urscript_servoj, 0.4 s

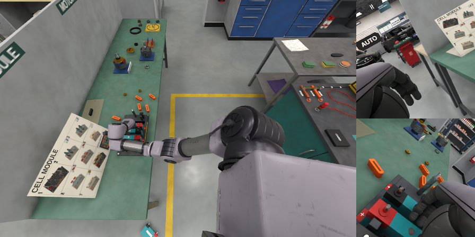R joints 28 2 52 -34 -75 84, 567 -391 910, -2 2 -100, 21 -98 -3, 30, tips 15 25 125, 23 71 126, 5 70 125, -12 43 56, -28 40 51. L joints -57 8 134 -1 -23 17, 229 275 984, 30 -14 -94, -95 -10 -29, 42, tips 15 -18 124, 23 -75 125, 5 -75 125, -13 -76 122, -34 -76 109. Torso joints 617. Base. Camera 173 -67 1715, 10 -51 -86, -98 -19 0
servoj([0.4946, 0.0412, 0.9129, -0.5909, -1.3133, 1.4681]) # right
rq_move(174) # right
set_thumb([0.015, 0.025, 0.125]) # right
set_index([0.023, 0.071, 0.126]) # right
set_middle([0.005, 0.070, 0.125]) # right
set_ring([-0.012, 0.043, 0.056]) # right
set_little([-0.028, 0.040, 0.051]) # right
servoj([-0.9992, 0.1436, 2.3473, -0.0096, -0.3963, 0.3044]) # left
rq_move(144) # left
set_thumb([0.015, -0.018, 0.124]) # left
set_index([0.023, -0.075, 0.125]) # left
set_middle([0.005, -0.075, 0.125]) # left
set_ring([-0.013, -0.076, 0.122]) # left
set_little([-0.034, -0.076, 0.109]) # left
set_torso([0.617])
set_base([0.000, 0.000, 0.0000])

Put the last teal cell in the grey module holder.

servoj([0.3073, 0.0291, 1.2715, -0.6297, -1.2909, 1.3643]) # right
rq_move(171) # right
set_thumb([0.015, 0.024, 0.125]) # right
set_index([0.023, 0.071, 0.125]) # right
set_middle([0.005, 0.070, 0.126]) # right
set_ring([-0.012, 0.041, 0.064]) # right
set_little([-0.027, 0.038, 0.056]) # right
servoj([-1.0003, 0.1430, 2.3477, -0.0092, -0.3960, 0.3035]) # left
rq_move(143) # left
set_middle([0.005, -0.074, 0.125]) # left
set_base([0.000, 0.000, 0.0004])
